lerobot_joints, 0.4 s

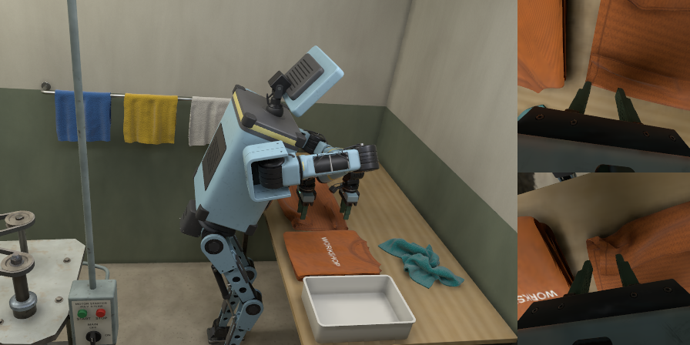R joints 122 2 -124 127 -100 56 -57, 255 -15 864, -1 0 -100, -1 100 0, 43. L joints 85 9 -80 89 65 -94 77, 447 -21 868, 1 -1 -100, 0 100 -1, 45. Torso joints 459. Base. Camera -315 -1685 1981, 19 86 -47, 98 -15 11
{"right_j1.pos": 121.8, "right_j2.pos": 1.9, "right_j3.pos": -124.2, "right_j4.pos": 126.6, "right_j5.pos": -100.5, "right_j6.pos": 55.9, "right_j7.pos": -56.5, "right_grip.pos": 39, "left_j1.pos": 84.9, "left_j2.pos": 9.1, "left_j3.pos": -79.6, "left_j4.pos": 89.4, "left_j5.pos": 64.9, "left_j6.pos": -94.4, "left_j7.pos": 76.6, "left_grip.pos": 41, "t1.pos": 458.9, "forward.pos": 0.0, "left.pos": 0.0, "turn_left.pos": 0.0}

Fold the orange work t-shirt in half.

{"right_j1.pos": 121.8, "right_j2.pos": 1.4, "right_j3.pos": -124.9, "right_j4.pos": 126.1, "right_j5.pos": -100.8, "right_j6.pos": 55.1, "right_j7.pos": -56.3, "right_grip.pos": 39, "left_j1.pos": 84.5, "left_j2.pos": 9.0, "left_j3.pos": -79.9, "left_j4.pos": 89.3, "left_j5.pos": 64.4, "left_j6.pos": -93.9, "left_j7.pos": 76.5, "left_grip.pos": 41, "t1.pos": 458.1, "forward.pos": 0.1, "left.pos": -0.1, "turn_left.pos": 0.0}
